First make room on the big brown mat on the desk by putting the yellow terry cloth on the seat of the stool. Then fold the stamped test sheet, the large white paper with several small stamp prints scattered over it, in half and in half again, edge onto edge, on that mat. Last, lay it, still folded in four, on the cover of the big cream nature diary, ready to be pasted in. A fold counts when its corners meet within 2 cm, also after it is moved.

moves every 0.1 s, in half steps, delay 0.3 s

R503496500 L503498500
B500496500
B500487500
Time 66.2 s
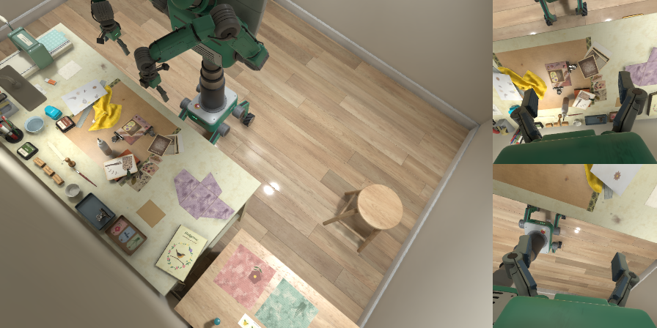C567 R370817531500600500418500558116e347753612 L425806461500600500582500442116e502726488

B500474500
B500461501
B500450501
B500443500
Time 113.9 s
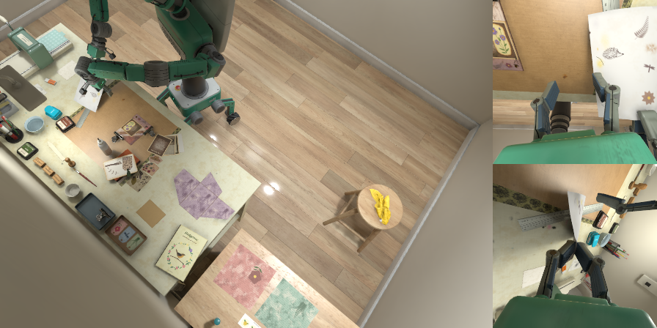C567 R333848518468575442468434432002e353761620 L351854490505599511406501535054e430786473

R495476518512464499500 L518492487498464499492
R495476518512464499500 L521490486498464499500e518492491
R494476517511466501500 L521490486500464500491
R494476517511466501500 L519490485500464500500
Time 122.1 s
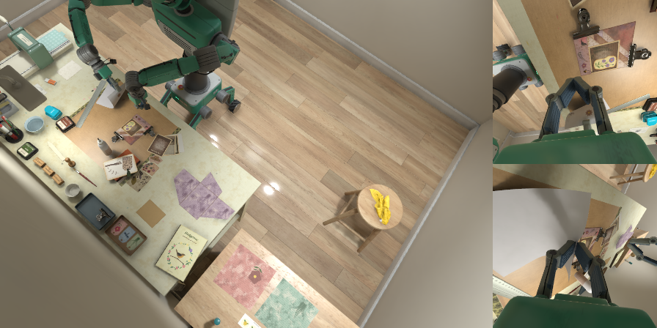C567 R364860498553573458557432454002e316807602 L400850469493600506436500423000e484771484

hold
hold
hold
hold
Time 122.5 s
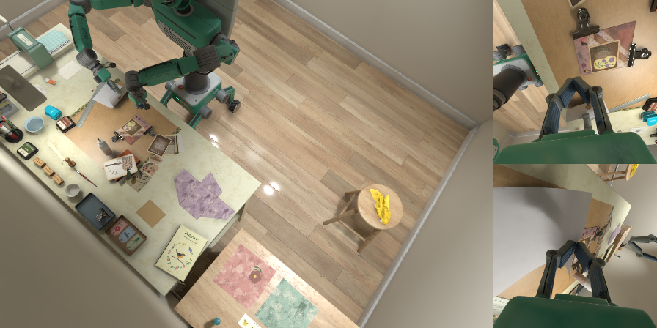C567 R363866499561564453550423460002e311819607 L400850469493600506436500423000e484771484

hold
R504498501
R506498500
hold
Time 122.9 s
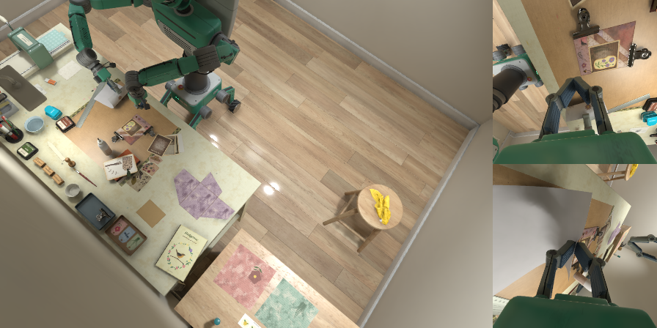C567 R363866499561564453550423460002e311820607 L400850469493600506436500423000e484771484

hold
hold
hold
hold
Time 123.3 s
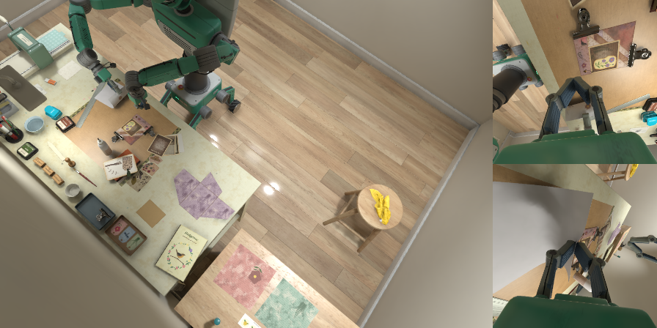C567 R364866499561564453550423460002e311820606 L400850469493600506436500423000e484771484

R501484501504500507500
R501470501510502515500
R501456501516504521500
R500450503521504525500
R499446501522504526500
R500446503524504527500e541434467
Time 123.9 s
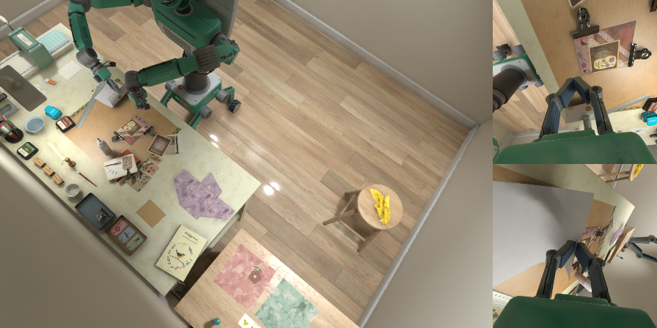C567 R363863499557568455553427457002e312814605 L400850469493600506436500423000e484771484

R499448504522506529500
R495448506521506528500
R490444510521504525500
R488442513522504523500
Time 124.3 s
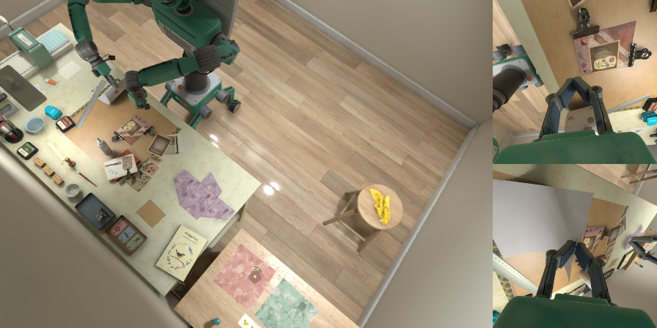C567 R363853500541584466564446445002e320798600 L400850469493600506436500423000e484771484

R482442516521506522500
R479446519519506521500
R481452518516504518500
R486462515513504515500
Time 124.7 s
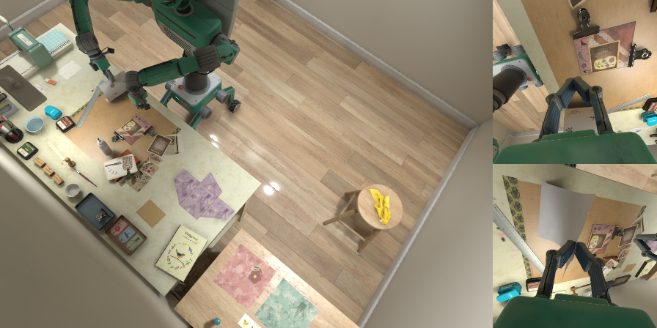C567 R361841501523595479570469435002e330785596 L400850469493600506436500423000e484771484

R493480507
R499492504503500503500
hold
hold
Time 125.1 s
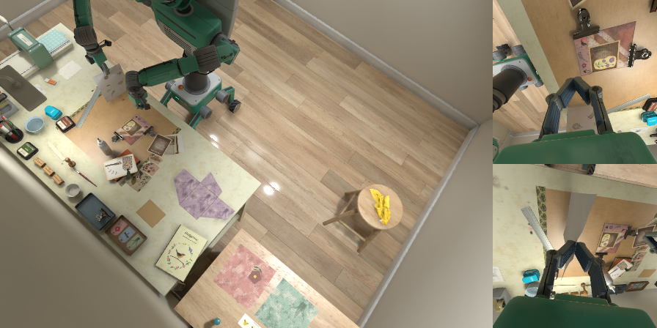C567 R356831505510599490570486430002e337778594 L401850469493600506436500423000e484771484

hold
hold
R500498503
hold
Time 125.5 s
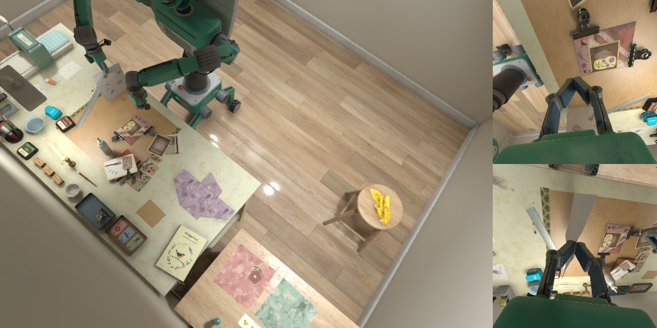C567 R356830505508599492570488430002e338777593 L400850468493600506436500423000e484771484

R500498503
hold
hold
hold
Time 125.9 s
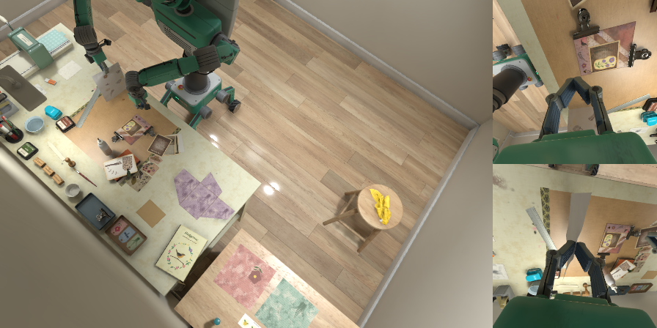C567 R356830505509599492570488430002e338777593 L401850468493600506436500423000e484771484

hold
hold
R504502498497498497500
R508508494493494493500
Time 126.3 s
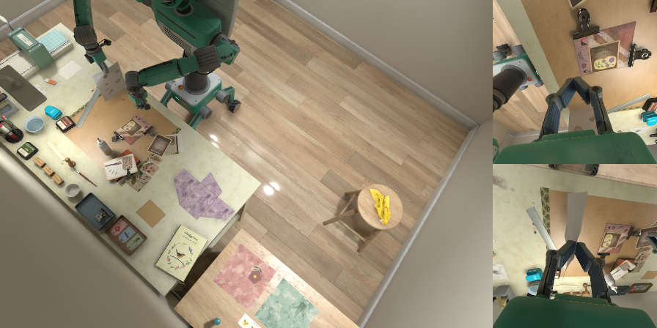C567 R356830505509599492570488430002e338777593 L401850468493600506436500423000e484771484

R508516494490492490500
R507522496487492488500
R499524504485494484500
R489524512482498481500e449540534
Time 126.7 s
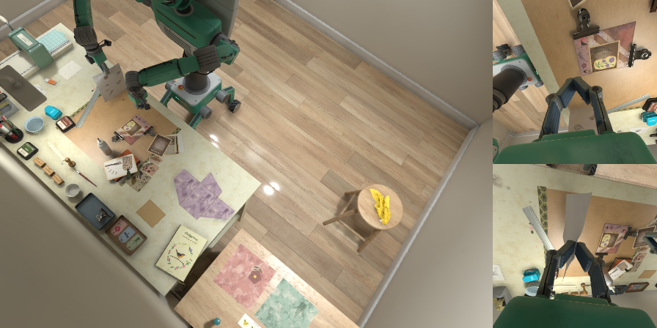C567 R357832504511599489571485432002e337778594 L401850468493600506436500423000e484771484

R484522518479500478500e442548545
R482522519478500474500
R485522513476500473500
R488526510476500473500
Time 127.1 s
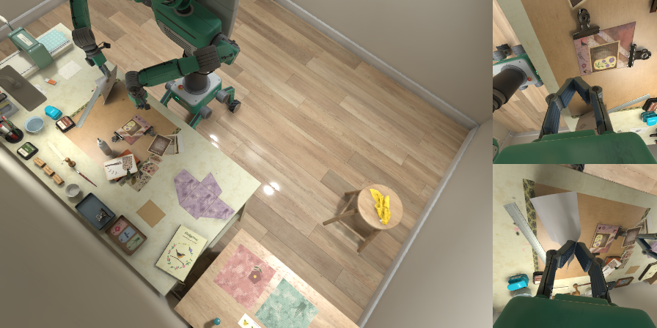C567 R357837504523595479571469437002e328784599 L401850468493600506436500423000e484771484

R490528510476498473500
R492530512476498473500
R492534509478498474500
R495536506478498474500
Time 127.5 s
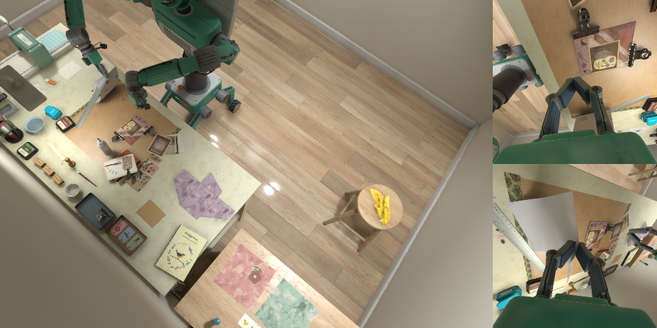C567 R353843507540584464563446445002e317795610 L400850469493600506436500423000e484771484

R497538503478498477500
R503542500482498481500
R512544492487498485500
R521544487491498489500
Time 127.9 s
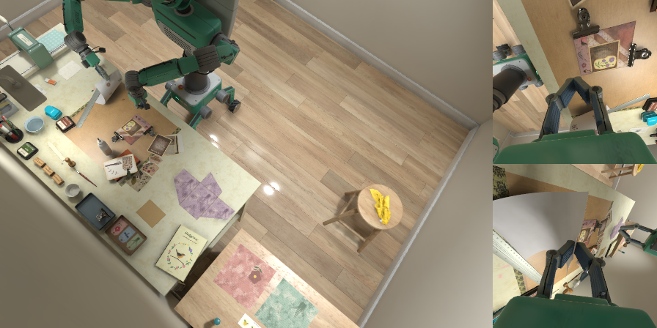C567 R351851508556567451551426457002e309810619 L400850469493600506436500423000e484771484

R529540481496498493500
R530536476
R528528479
R522520485
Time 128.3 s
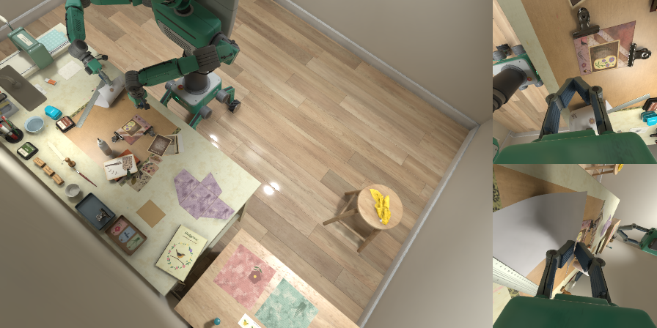C567 R353861507565554446542416466002e307823620 L400850469493600505436500423000e484771484

R514508491
hold
hold
hold
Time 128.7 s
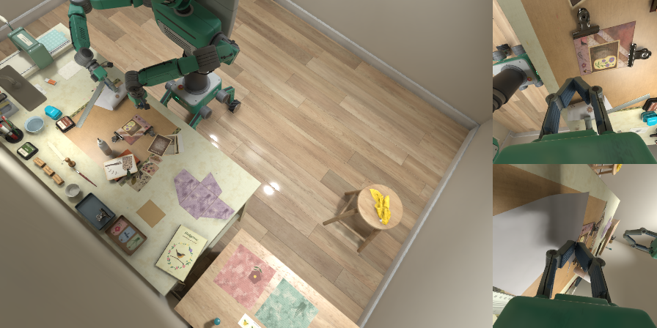C567 R358868502566553446541415467002e308827614 L400850469493600506436500423000e484771484

hold
hold
R504496501
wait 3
R493498502500494500500 L486502512500496500500
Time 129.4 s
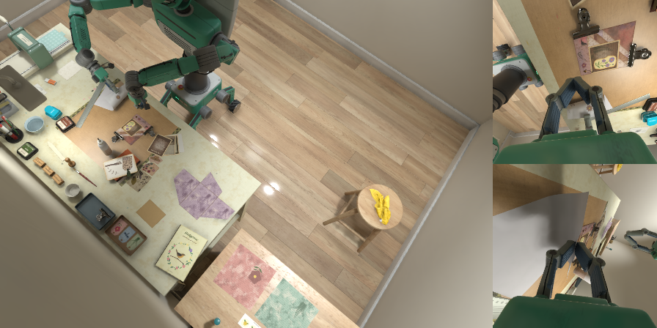C567 R359869502565553446541415466002e308827613 L400850469493600506436500423000e484771484

R483502503500490500500 L467506524500492500500
R472504507499486499500 L450510536500488500500
R468504508499484499500 L441512543500486500500
R466504507499482499500 L437514545500486500500
R468504505499482499500 L437514545499486501500
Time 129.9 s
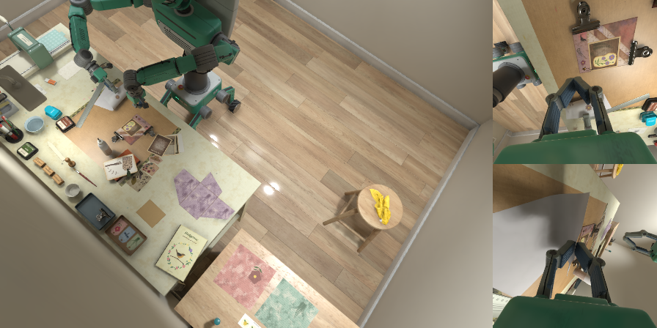C567 R357869502567553449542415468002e308828613 L397851471493600505439500421000e480771485

R468504505500484500500 L438512543499486501500
R469504504500486500500 L439512545501484501500
R470502502499486501500 L439514545501484501500
R472502501500488503500e510524474 L438514543500486503500
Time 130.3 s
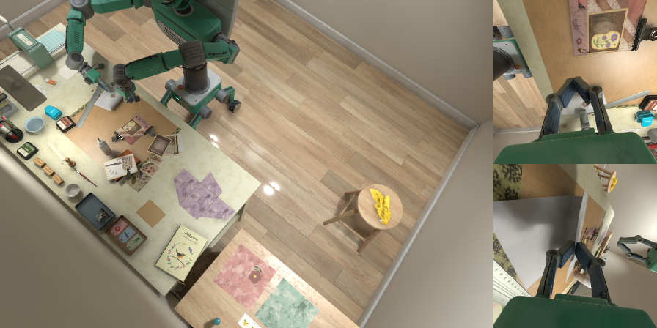C567 R350871503574552458545414475002e309833611 L383854480493600504447500415000e467773491

R470502502500488503500e513542474 L438514543499486501500
R472502501501488501500e519552471 L441512543500486500500
R475500501501490501500e520548470 L450510536500488500500
R483502501501492501500e519538477 L464508527500490503500
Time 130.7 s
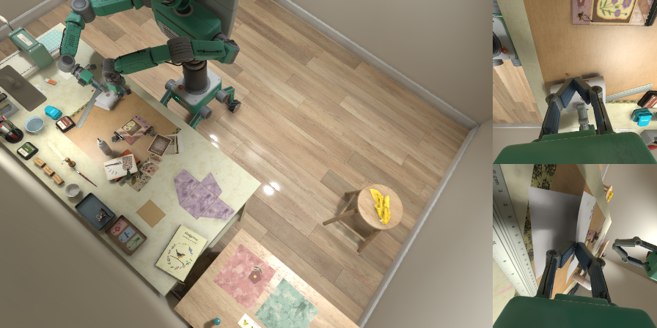C567 R342872504578552465548415479002e310836607 L369858490492600504457500410000e454777498

R493500502e511520485 L481502515500494503500
hold
hold
hold
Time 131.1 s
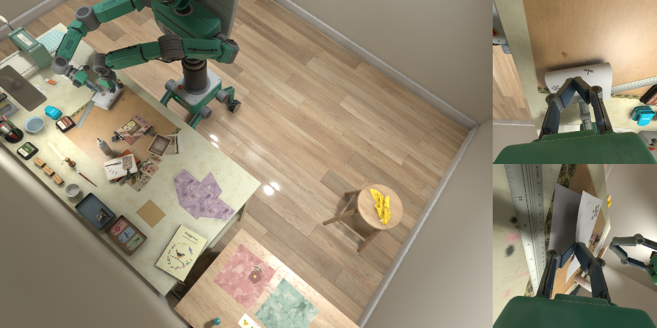C567 R336873504580553472550415482002e313846602 L357861498492600503466500406000e443782505

hold
hold
L506496500
L506496497
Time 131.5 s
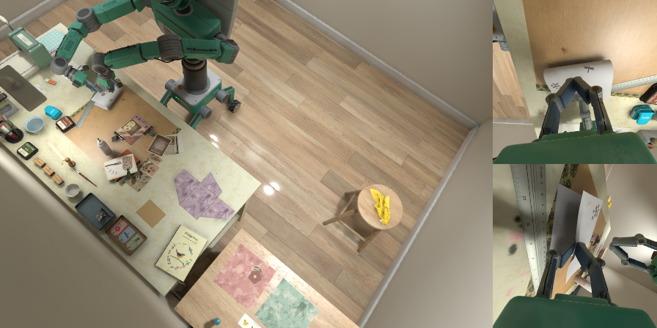C567 R336873504580553472550415483002e314846602 L356861498492600503467500406000e442783506

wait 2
L504498501
hold
R504500501 L501506501500502500500
R504506501 L499522501500504500500
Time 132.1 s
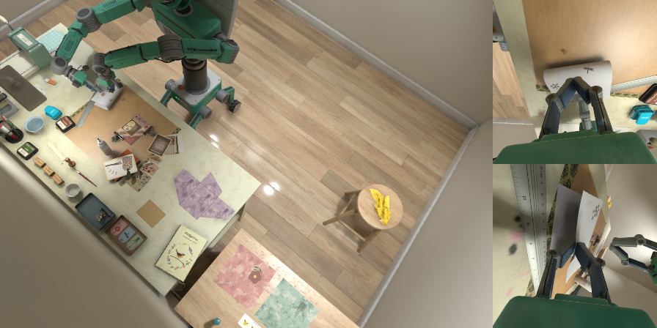C567 R336873504580553472550415482002e314846602 L356861498492600503467500406000e443782505

R504516501500502500500 L497540500500506500500
R506522503499504499500e503522503 L499552499500508500500
R506522503e504526504 L499550499e485536486
R506516503499502501500e504520501 L504540498499502501500e490530488
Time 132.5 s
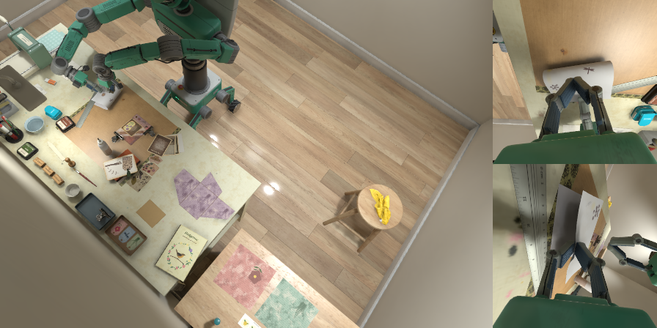C567 R336874504580553472550415483002e314846602 L356863498492600503465500406000e442784505

R506510503 L507530498
L510526498
R503498500500500500500 L508526500
R503498500 L507522498
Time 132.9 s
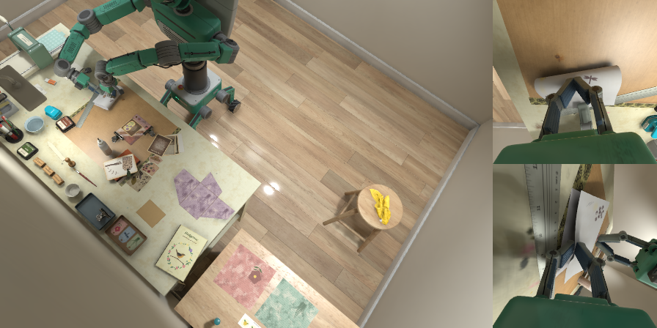C567 R337879505580553470550415482002e314851604 L355874498492600503462500408000e440789503

L506512500
L506502500
hold
hold
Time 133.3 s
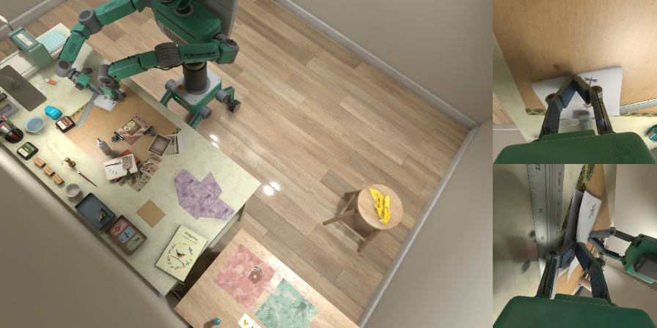C567 R337880505579553470550415482002e314851604 L356880497492600503462500408000e439791502

hold
L501498501
L501500501
L503500500
L503502500
L503502500500500500515
L503500500
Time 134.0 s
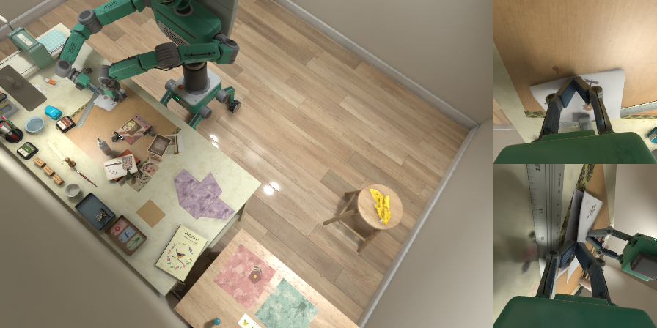C567 R337880505579553470550415482002e314851604 L357881497492600503462500408000e439792502

L503500500500500500530
L503498500
hold
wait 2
L504498501
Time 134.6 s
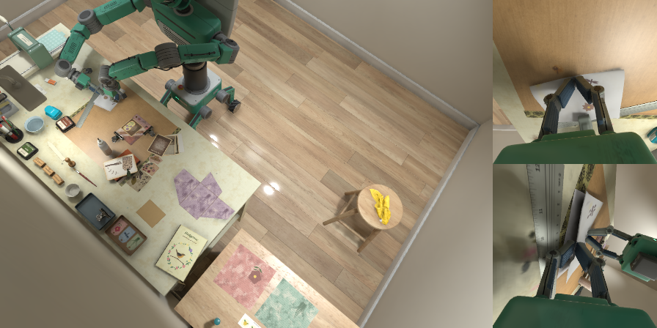C567 R337880505579553470550415482002e314851604 L357881497492600503462500408016e439792502

L504498501500500500515
L503500500
L501502501
hold
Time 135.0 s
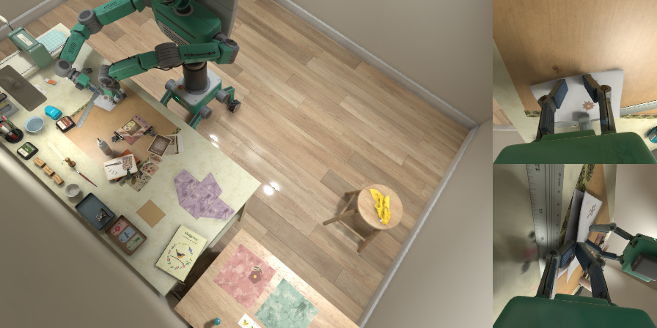C567 R337880505579553470550415482002e314851604 L357881497492600503462500408030e439791502

hold
hold
L503502500500500500515
hold
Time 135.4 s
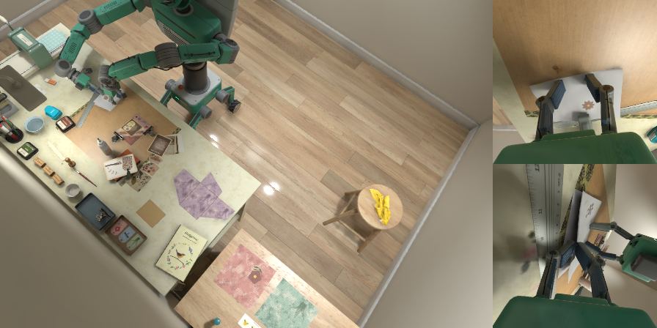C567 R337880505579553470550415482002e314851604 L357881497492600503462500408045e439792502

L504502501
L504502501
L504504501501500501515
hold
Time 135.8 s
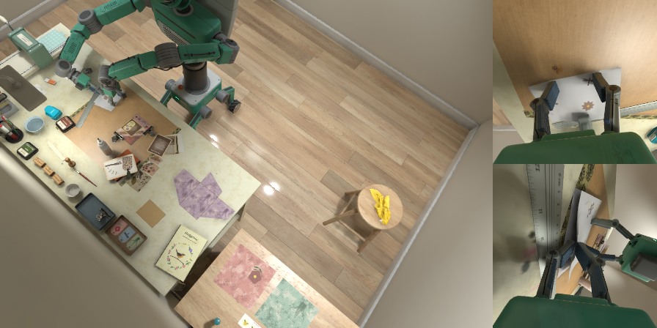C567 R337880505579553470550415482002e314851604 L357881497492600503462500408059e439792502

L503504500500500500518
L503504500
L503504500500500500515
L501504501
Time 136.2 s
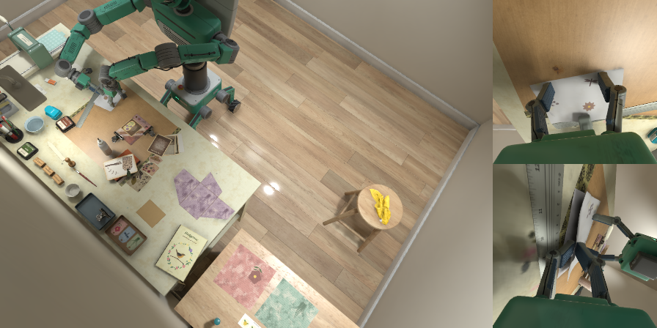C567 R337880505579553470550415482002e314851604 L357881497492600503462500408074e439792502

L501502501500500500509
L501502501
L503500500
L503500500
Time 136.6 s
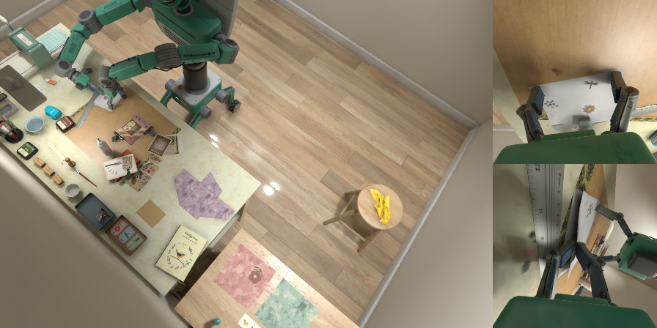C567 R337880505579553470550415482002e314851604 L357883497492600503462500408102e439792502

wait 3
L503504500
L501510501
L501516501
L501520501500500500497
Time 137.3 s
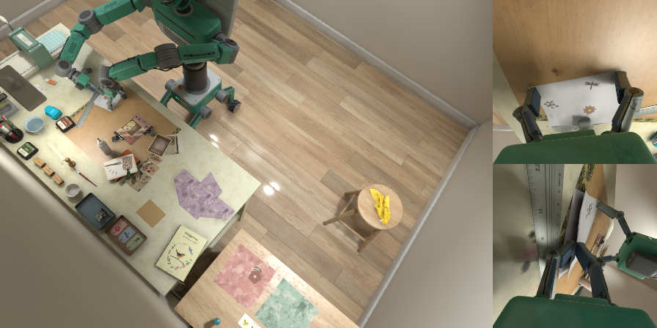C567 R337880505579553470550415482002e314851604 L357883497492600503462500408111e438793502

L501524501500500500508
L501528501
hold
hold
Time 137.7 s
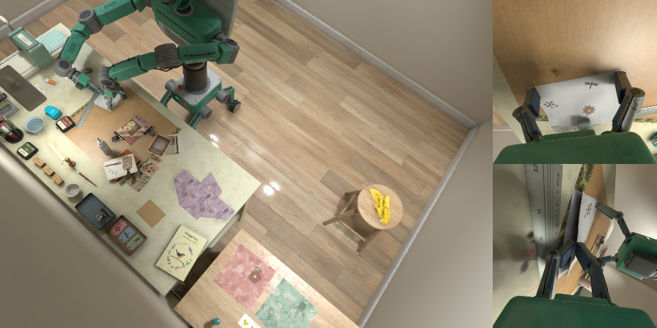C567 R337880505579553470550415482002e314851604 L357883497492600503462500408112e438793502

hold
hold
hold
hold
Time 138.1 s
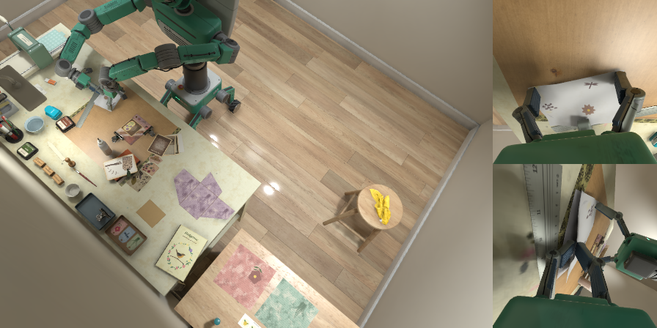C567 R337880505579553470550415482002e314851604 L356883497492600503462500407112e438794502

R497494500500500500510
R492488503500500500512
R481484509
R467482515500500500511e499502504
R461480521501502501500e496502513
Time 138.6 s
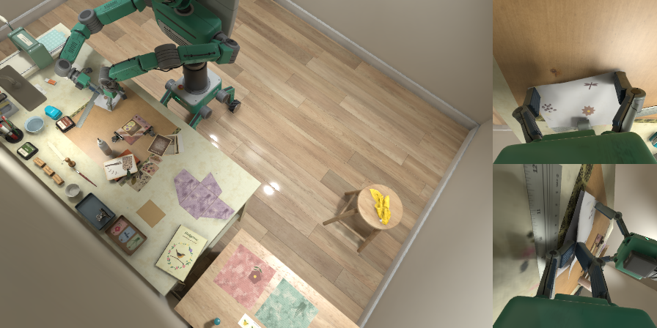C567 R337879505579553470550415482002e314851604 L356883497492600503462500408112e438794502

R466480528503508503500
R481480532506518508500
R501484531509526511500 L502524504499500501510
R512484531510532512500 L502502504
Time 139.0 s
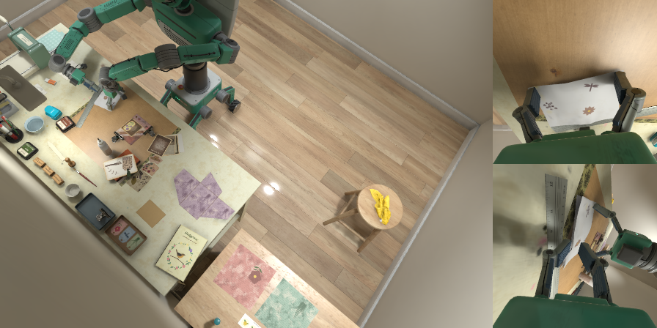C567 R330875509578554469550416481016e313851606 L356883497492600503462500408112e438794502

R517484532510534515500 L501476501
R522482532510532515500 L497448500499504501504
R529482530510532515500e490478548 L494432497499512501500
R536484526510532512500e493478543 L494452495499522501493
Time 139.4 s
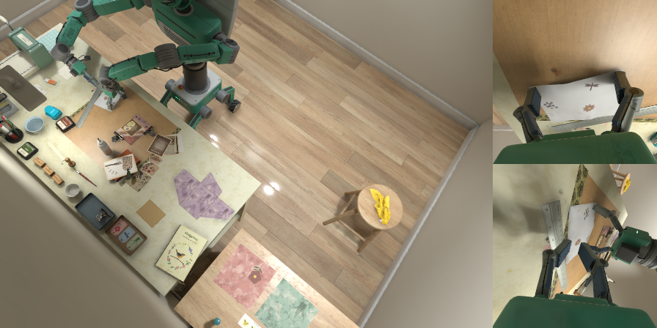C567 R330872516566562458551422464016e307847621 L356883497493600503462500408110e438794502

R545486522509534508503 L497478494500530500490
R559488519509536505500 L498490496499534499500
R570490513509536505500 L499490499497534500495
R575494510510536504500e499478486 L499490499497534500500
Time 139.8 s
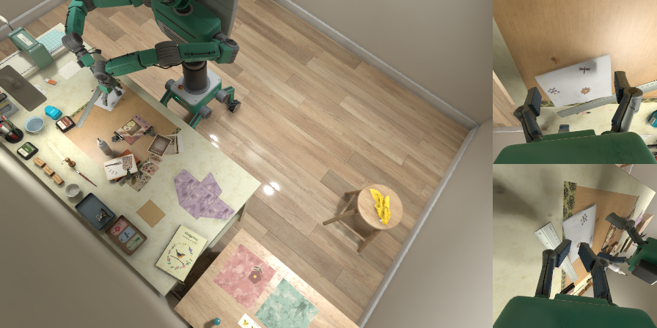C567 R336869522547572448548430446016e305840633 L354873497493600503451499413106e439790503

R577496509509536503500e502486474 L498490496497534500495
R574500509507536504500e502486466 L496490496499534499500
R568500509504536504504e504488457 L494490497497534500495e489518503
R561504508499536501500e505502456 L496496499499534499500e486528501
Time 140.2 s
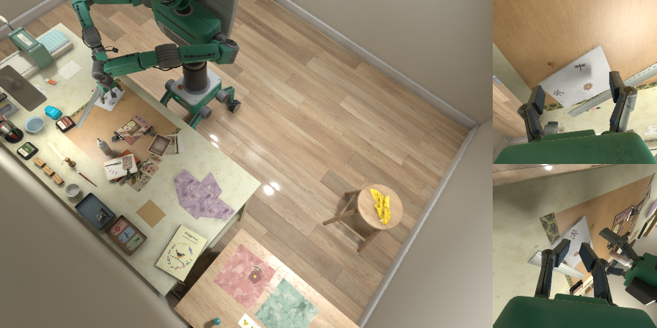C567 R351868525529577443533436431019e304834635 L354871496494600504430498429096e439792502

R554502507494538500500e507508454 L493490496497534500495e490522499
R553506508493538499500e509512449 L496492496497534500500e492518500
R553506508493536499504e513514439 L496490496499534499495e487524505
R550506508492536500500e523516428 L496492496499534499500
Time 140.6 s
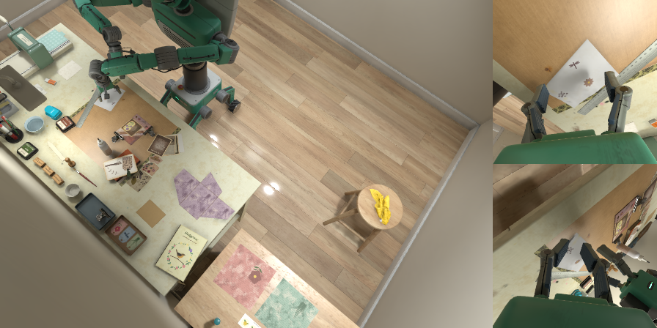C567 R365869527511577437515437424023e305832626 L352869495496600503414498450086e437795501

R550506508493538502500e528520417 L496494496497534500495
R550506508492538500500 L493490496497534500500
R551508507492536500504 L494492497499534499495
R548510504492536500500e552502406 L496492496497534500500
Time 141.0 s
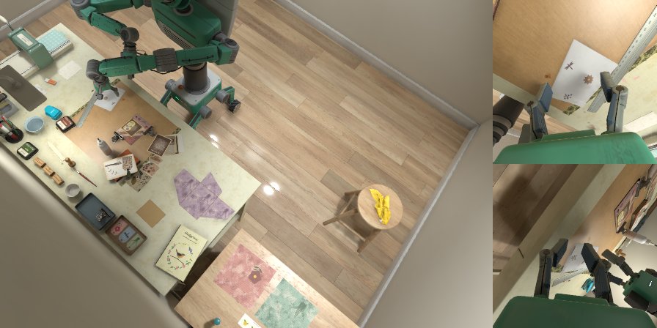C567 R375871529492573432494432427027e308834612 L350868494497600503403498474075e435799501

R543514501492536503505e555486409 L497492494497534500495
R534516496483530509500e561474417 L496490496497534500500
R528518490478526515506e562464421 L494490497499534499495
R522518488475524515500e568462427 L494492497499534499500
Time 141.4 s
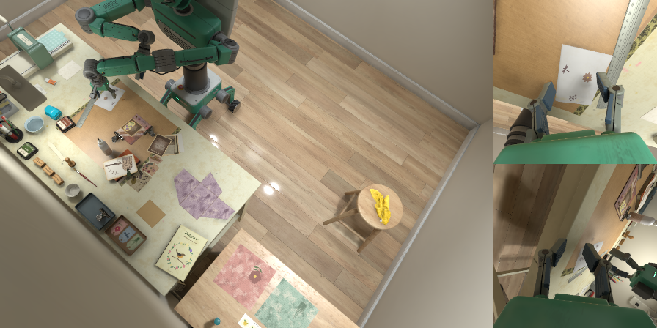C567 R386873530473569432475427436034e318837592 L348867493499600501400499500065e433801503

R519520485475522515504e574468432 L496494496497534500497
R516522482477522516500e578474436 L497492497499528501500
R512520481478518515500e586454443 L499494499499522501500
R502512483483510512500e567450464
